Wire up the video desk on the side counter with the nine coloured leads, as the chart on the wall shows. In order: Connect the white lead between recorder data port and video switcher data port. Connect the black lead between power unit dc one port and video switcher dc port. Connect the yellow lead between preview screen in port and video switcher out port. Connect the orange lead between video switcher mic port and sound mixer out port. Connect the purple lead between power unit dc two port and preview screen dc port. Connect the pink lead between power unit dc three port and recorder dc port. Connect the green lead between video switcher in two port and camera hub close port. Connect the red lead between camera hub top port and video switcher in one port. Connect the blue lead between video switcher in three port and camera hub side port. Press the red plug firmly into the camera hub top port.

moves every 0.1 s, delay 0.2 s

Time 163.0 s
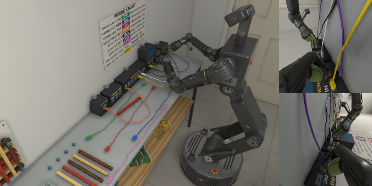C539 R560760721428558539452499413000t516537624i516559626m507545563r490543556l478542551e651743669 L527761667431556545445500417000t514460623i519450625m506456565r490459558l479460553e559733552

R496499501t501516494i503482493 Li500499500
R496498502t502519493i504480492 Lm500500501
R495498502t502521491i504477490
R495498503t502524490i504475489
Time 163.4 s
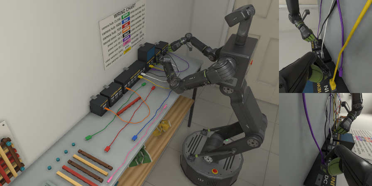C539 R559760722428558539452499412000t516537624i516558626m507545563r490543556l478542551e650742670 L527760667431556545445500417000t513462624i518451625m506456567r490459560l478460555e559733553

R494498503t501526488i502472486
R493498503i502472486
R492498504 Lt501497498
R492498504 Li500498500
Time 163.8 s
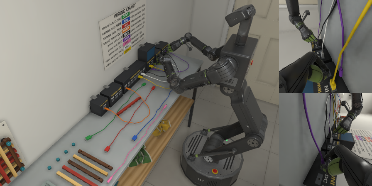C539 R559760722428558539452499412000t518538623i517559626m507545563r490543556l478542551e649741670 L527760667431556546445500417000t513462624i518451625m506456568r490459560l478460555e559733553

R492498504
hold
hold
hold
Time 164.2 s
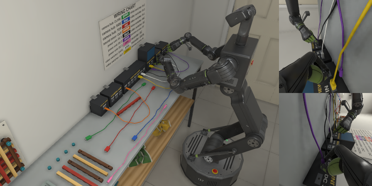C539 R558760723428558539452499412000t518539623i516558625m507545563r490543556l478542551e648740671 L527760667431556545445500417000t513462623i518452625m506456568r490459560l478460555e559733553

hold
R497500501
R500500499
R502500498
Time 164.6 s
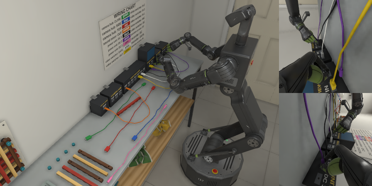C539 R558760723428558539452499412000t518538623i516558625m507545563r490543556l478542551e648740671 L527760667431556545445500417000t513462623i518452625m506456568r490459560l478460555e559733553

R503500497
R503500497
hold
R502499497
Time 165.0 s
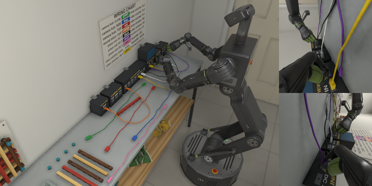C539 R558760722428557539452499413000t517538624i516558625m507545563r490543556l478542551e649742670 L527761667431556545445500417000t513462623i518452625m506456568r490459560l478460555e558733553

hold
Rt502520492i504479491
R501499498t500507498i501493498
R500499499t500499500i500501500
R500499499t500497500i500503500
Rt500495500i500504500
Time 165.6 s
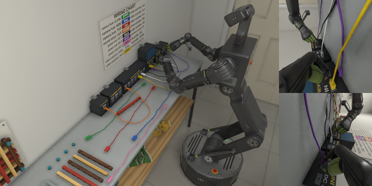C539 R558760722428557539451499413000t517538624i516558626m507545563r490543556l478542551e649742670 L527761667431556545445500417000t513462623i518452625m506456568r490459560l478460555e559733552

Rt499493500i499505499m500499505r500498504l501498502
Rm500499504r500499503l501498505
Rt499497500i500501500m500499508r500498507l500499504
Rt499499500r500499504l500499503 Li501498500
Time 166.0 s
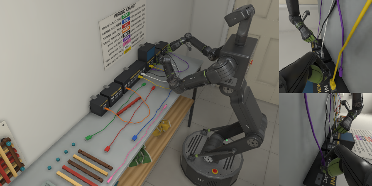C539 R558760722428558539452499413007t517531624i515564625m507544565r490542557l478541552e649741670 L527761667431556545445500417000t513462623i518452625m506456568r490459560l478460555e559733552

L504499499500496500500t500501500i500494501m500500502r500500502l501500501
Ri500499500m500500502r500500502l500500502 L507499500500492500500t500509500i499486502m500500505r500500503l501501503
Rm500500502r500500502l501500502 L511498501500488500500t500513501i498480502m500500506r500500504l500501504
Rr500500502 L512498501500484501500t501512501i498480502l500501504
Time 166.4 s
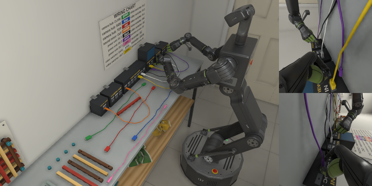C539 R558760722428558539452499413009t516529624i516564626m507543571r490541562l478539556e649741670 L527761667430556544447500415000t513462623i519451625m506456568r490459561l478460555e560734553

Rm499500502r500500502l500500502 L513498501500482501500t501506501i497486500l500500502e526512518
Rl500500502 L513497501500481500500i498497498r500500502e520505519
L512497502500482500500t501499500r500501501e516500520
Rr500499501 L512499502500483501500r500501501e514497520
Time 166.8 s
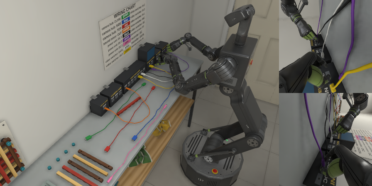C539 R558760722428558539452499413009t516529624i515564626m507543573r490541564l479539558e649741670 L532760668422556527467500406016t514475624i517431627m506456574r490459564l479461559e570740559

R501495498 L510503500500486501500e511497515
R503491496 L508508497501491501500t500499500e507499508
R506488495 L505514495500496500500e500500500
R508485494 L502515493500499500500e494499496
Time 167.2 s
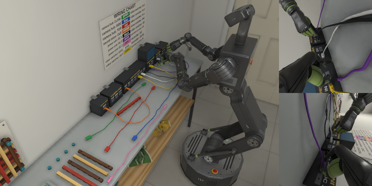C539 R558760722428558539452499413009t516529624i515564626m506543574r490540566l479539560e649741670 L536761668417556507491500400015t515474624i515433625m506456574r490460566l479461559e576740566

R514483490 L497512489e488497491
R520480486 L494506487500502500500t500499500e484495487
R524479484 L493502486e482495486
R524480485 L492501486500502500500e485497486
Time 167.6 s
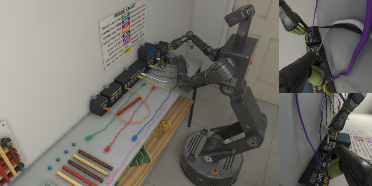C539 R562754720428558540451499413009t516529624i516564626m506543574r490540566l479539560e653743670 L537767665417556504495500400014t515473624i515433625m506456574r490460566l479461559e573740564

R517486489 L492502490500503500500
R509491494 L493504494500504500500
R504496497 L492505498500505500500t500500501i499501500
L490503501500506500500
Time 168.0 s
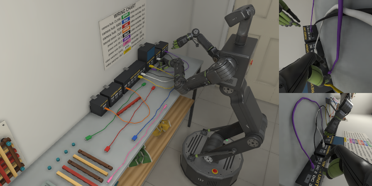C539 R572746714429557540451500413009t516529624i516564626m506543574r490540566l479539560e661747668 L533769660417555508490500400013t515472624i515433625m506456574r490460566l479461559e566739557

L488500502500506500500
L488499502501506500500i500501500
L490499502501506500500
L492501501500506500500t500499500
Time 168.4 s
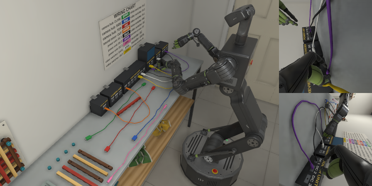C539 R573746714429558540451500413009t516529624i516564626m506543574r490540566l479539560e662747668 L529770661418555515482500402013t515473625i515433626m506456574r490460566l479461559e563737555

L495501500500504500500i500501500
L498501499500502500500
hold
hold
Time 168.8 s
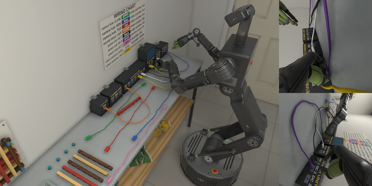C539 R573746714428558540451500413009t516529624i516564626m506543574r490540566l479539560e662747668 L526771662419555521475500403012t514472625i515434626m506456574r490460566l479461559e561735554

Lt501494500i501506500
L500501499
Lt501494500i501507500
Lt501494500i501508500
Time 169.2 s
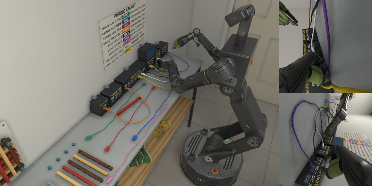C539 R573746714428558540451500413009t516529624i516564626m506543574r490540566l479539560e662747668 L526771663419555521474500403008t514469625i515436626m506456574r490460566l479461559e561735554

L500501497500500499500t500494499i501508499
Lt500494500i501509499
R500498498 Lt501495498i502509497
Lt502486495i503518494m500500498r500500498l500500498
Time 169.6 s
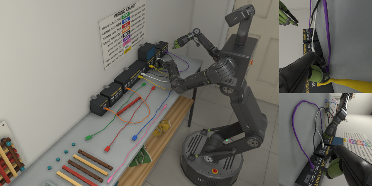C539 R573746714429558540451500413009t516529624i516564626m506543574r490540566l479539560e662747668 L526771663420556522474500403001t515464625i515440627m506456574r490460566l479461559e561735554

Lt503477491i505528489m500500497r500500497
Lt503474489i506530487l501500497
Lm500500497r500500497
Lm500500497r500500497l501499498
